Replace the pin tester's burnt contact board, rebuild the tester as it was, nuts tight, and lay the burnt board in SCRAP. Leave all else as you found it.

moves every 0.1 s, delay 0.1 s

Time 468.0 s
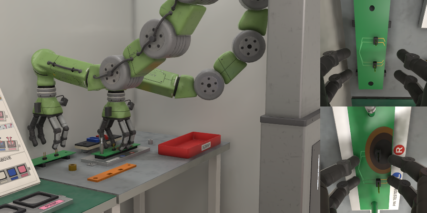C509 R458590640500600500585500447041t518472646i518529646m482529647r482470647e535538632 L405584623501600500585499447067t519541647i518458646m482458646r482542647e469524578

hold
hold
R501497500t500510498i500484496m500484496r500517496 L501505500
R501492500t500517494i500475491m500474491r500527491 L501511501
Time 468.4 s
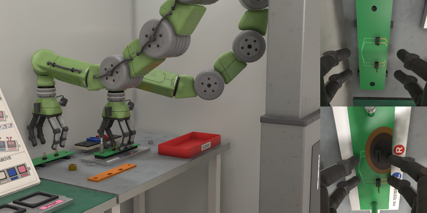C509 R458590640500600500585500447041t518472646i518529646m482529647r482470647e535538632 L405584623500600500585500447067t519542647i518458646m482458646r482542647e469524579

R501483500i500473491m500473490r500528490 L501519501
R501475500t500518494i500472490m500472490r500529490 L501522501
R501470500t500519493i500471489m500470489r500531489 L502519500
R501469500t500520493i500470489m500469488r500532488 L502512500t500497500i500503500m500503500r500497500
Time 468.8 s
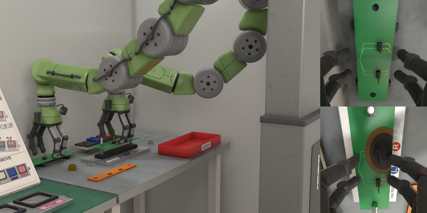C509 R458583640500600500585500447041t518472646i518529646m482529647r482470647e534537632 L405593623500600500585500447067t519542647i518458646m482458646r482542647e469524579

R501470500t500521493i500468488m500468488r500533488 L501505500t500492500i500508500m500508500r500492500
R504473501t500522492i500467487m500467487r500534487 Lt500498500i500503500m500503500r500497500
R522484506e515492501 L501499499t500490498i500515498m500515498r500486498e499500501
R542496513e536496501 Lt500482496i500526494m500526494r500474494e499500501
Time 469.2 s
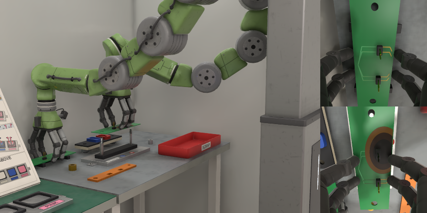C509 R459571640499600500585501447041t518472646i518529646m482529647r482470647e533532632 L405595623500600500585500447058t519537647i518463646m482463646r482537647e468525579

R554504517 Lt500475493i500534489m500534489r500465489
R555506517 Li500533490m500533490
R555508517
R554509517
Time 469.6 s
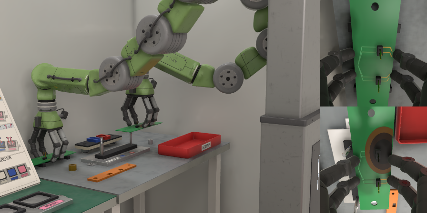C509 R480572647499600500585501447041t518472646i518529646m482529647r482470647e551533632 L405595623500600500585500447053t519534646i518466646m482466646r482534646e469525579

R554510517
R554509517
R554509516
R553510516
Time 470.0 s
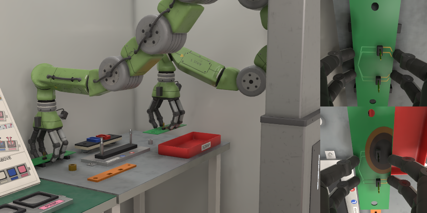C509 R502576655499600500585501447041t518472646i518529646m482529647r482470647e570535629 L405595623500600500585500447053t519534646i518466646m482466646r482534646e468525579

R545514513
R534517510
R520517506501499499500
R509513503
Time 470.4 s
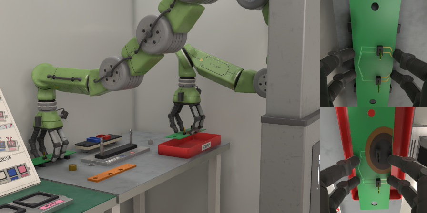C509 R519582660499600500585501447041t518472646i518529646m482529647r482470647e582536621 L405595623500600500585500447053t519534646i518466646m482466646r482534646e468525579

R503507500
hold
R501500499
hold
R501501499 L501498499
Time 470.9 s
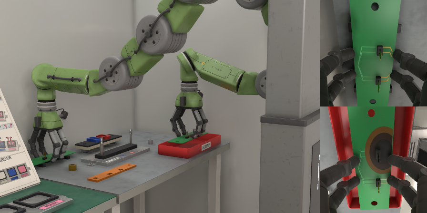C509 R520585660500600500585500448041t518472646i518529646m482529647r482470647e584537620 L405595623500600500585500447053t519534646i518466646m482466646r482534646e468525579

R500505499500501500500 L501495500
R500511499500502500500 L501490500
R500519499 L501480500
R501522499 L504472500
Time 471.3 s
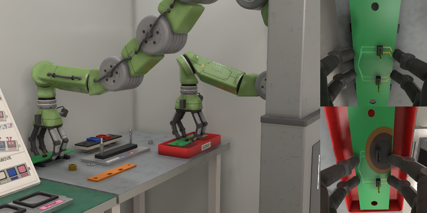C509 R520588660500600500584500446041t518472646i518529646m482529647r482470647e584538620 L405593623500600500585500447053t519534646i518466646m482466646r482534646e469525579

R501518499 L524471506
R501512499 L547474513
R501505500t500516495i500475492m500475492r500526492 L558477516
Rt500504498i500490497m500490497r500511497 L557478517
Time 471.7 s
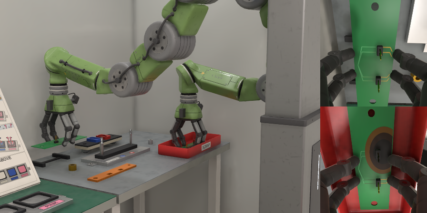C509 R520595660500600500584500446041t518472646i518529646m482529647r482470647e585540619 L417581627499600501585501447053t519534646i518466646m482466646r482534646e475529578

Rt500496500i500502500m500502500r500499500 L555480516
R500500500500500500500t500495500i500503500m500503500r500498500 L554481516
Ri500504500m500504500 L554485516
Rr500498500 L554490516
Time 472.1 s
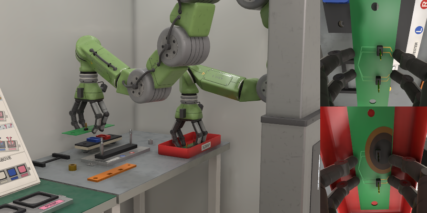C509 R520595660500600500584500446046t518469646i518530646m482530646r482469647e585540619 L440573634499600501585501447053t519534646i518466646m482466646r482534646e487533578

R501499499m500501500 L547499514
L538506511
L523511506
L511511502
